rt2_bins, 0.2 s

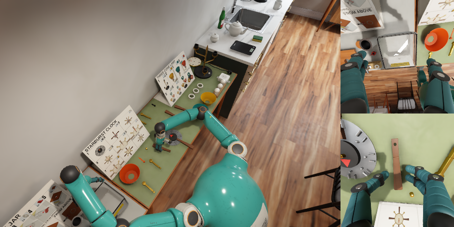R 530 -29 43, 0 0 -100, -35 94 0, 35, tips 0 -27 146, 12 26 147, -12 26 147. L 519 480 291, 0 0 -100, 0 -100 0, 126, tips 0 75 145, 12 -74 147, -12 -74 147. Base. Camera 34 411 1298, 41 -44 -80, -73 -68 0

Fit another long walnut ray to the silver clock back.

0 128 127 119 128 128 131 202 128 132 128 128 124 128 128 124 128 128 128 128 128 128 128 0 128 128 128 128 128 128 128 128 128 128 128 128
